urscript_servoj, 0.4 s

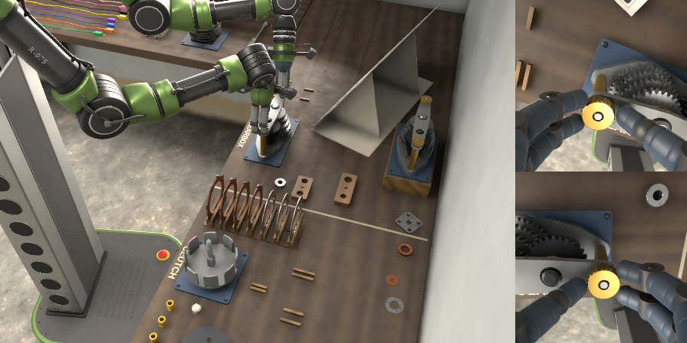R joints -30 18 77 30 -72 125, 520 94 946, 0 -3 -100, -14 -99 3, 23, tips 0 -20 146, 12 21 148, -12 20 147. L joints 11 16 79 39 -100 87, 561 250 946, -1 2 -100, 4 -100 -2, 24, tips 0 21 145, 12 -19 147, -12 -21 148. Torso joints 783. Base. Camera 609 -948 1863, -7 69 -72, 100 9 -1
servoj([-0.5320, 0.3099, 1.3521, 0.5293, -1.2485, 2.1767]) # right
rq_move(208) # right
set_thumb([0.000, -0.020, 0.146]) # right
set_index([0.012, 0.021, 0.148]) # right
set_middle([-0.012, 0.020, 0.147]) # right
servoj([0.1925, 0.2845, 1.3853, 0.6749, -1.7466, 1.5168]) # left
rq_move(207) # left
set_thumb([0.000, 0.021, 0.145]) # left
set_index([0.012, -0.019, 0.147]) # left
set_middle([-0.012, -0.021, 0.148]) # left
set_torso([0.783])
set_base([0.000, 0.000, 0.0000])

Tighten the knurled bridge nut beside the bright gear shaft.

servoj([-0.5088, 0.4978, 1.0681, 0.6414, -1.7807, 1.2882]) # right
rq_move(193) # right
set_thumb([0.000, -0.024, 0.146]) # right
set_index([0.012, 0.025, 0.148]) # right
set_middle([-0.012, 0.024, 0.147]) # right
servoj([0.1472, 0.1267, 1.6001, 0.4328, -1.2052, 2.4223]) # left
rq_move(197) # left
set_thumb([0.000, 0.023, 0.145]) # left
set_index([0.012, -0.023, 0.147]) # left
set_middle([-0.012, -0.024, 0.146]) # left
set_base([0.000, 0.000, -0.0002])
